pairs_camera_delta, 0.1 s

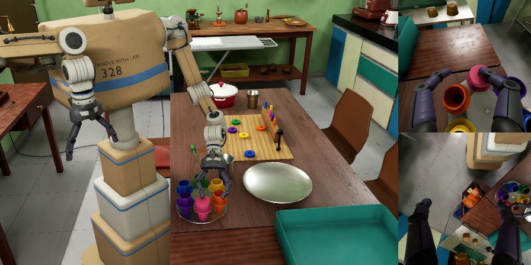R -313 42 1028, 2 88 48, 74 -34 59, 126, tips 0 -74 146, 0 74 147. L 48 218 1216, -4 90 -44, -100 -1 7, 54, tips 0 36 145, 0 -35 146. Base. Camera 882, -2 -88 -48

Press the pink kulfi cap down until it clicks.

R: position x=+0 y=+0 z=+0 rotation rx=+0.0 ry=+0.0 rz=+0.1 | L: position x=+0 y=+16 z=+14 rotation rx=+1.3 ry=+0.3 rz=-0.7 grip=-1 thumb thumb_x=+0 thumb_y=-1 thumb_z=+1 index index_x=+0 index_y=+0 index_z=+0
